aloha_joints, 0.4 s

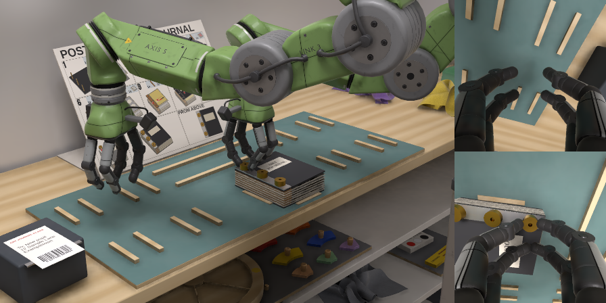R joints -32 8 16 81 132 132 155, 447 27 66, 0 0 -100, 99 15 0, 16, tips 19 -16 146, 18 16 146, -18 7 143, -18 -7 143. L joints 18 -16 71 43 42 -121 -48, 481 330 109, 0 0 -100, -32 95 0, 32, tips 18 24 147, 18 -24 146, -18 -24 147, -18 24 146. Torso joints 776. Base. Camera -496 939 626, 69 -62 -38, -67 -74 -2
[0.319, -0.277, 1.235, 0.759, 0.731, -2.119, -0.833, 0.26, 0.018, 0.024, 0.147, 0.018, -0.024, 0.146, -0.018, -0.024, 0.147, -0.018, 0.024, 0.146, -0.550, 0.138, 0.275, 1.414, 2.296, 2.304, 2.700, 0.13, 0.019, -0.016, 0.146, 0.018, 0.016, 0.146, -0.018, 0.007, 0.143, -0.018, -0.007, 0.143, 0.776, 0.000, 0.000, 0.000]

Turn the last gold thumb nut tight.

[0.319, -0.276, 1.235, 0.758, 0.730, -2.119, -0.833, 0.26, 0.018, 0.023, 0.147, 0.018, -0.025, 0.147, -0.018, -0.023, 0.147, -0.018, 0.023, 0.146, -0.548, 0.145, 0.306, 1.377, 2.292, 2.308, 2.404, 0.14, 0.019, -0.017, 0.147, 0.018, 0.018, 0.146, -0.018, 0.008, 0.143, -0.018, -0.008, 0.143, 0.776, 0.000, 0.000, 0.000]
